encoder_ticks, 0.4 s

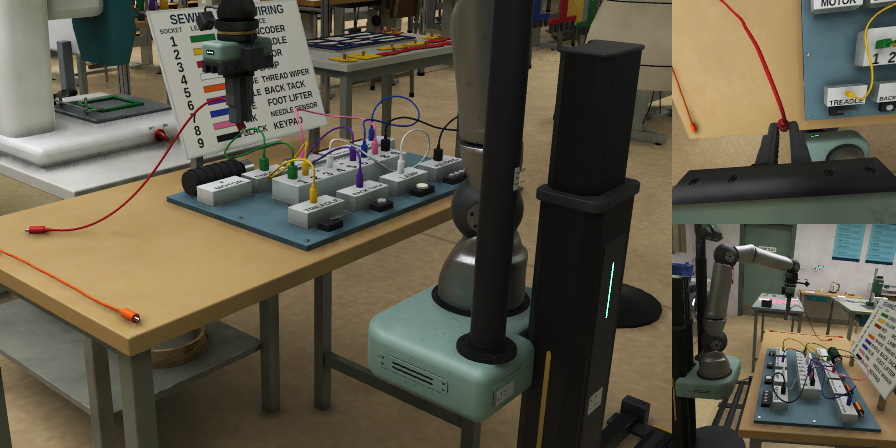R joints -25 2 10 97 0 82 35, 375 232 233, -2 0 -100, 0 -100 0, 13. Torso joints 343. Base. Camera -645 1133 539, 63 -70 -34, -74 -67 1
1764,2067,2159,3150,2051,2984,2444,13,343,0,0,2048

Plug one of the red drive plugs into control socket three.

1833,1958,2087,3262,1999,2852,2316,0,343,0,0,2048
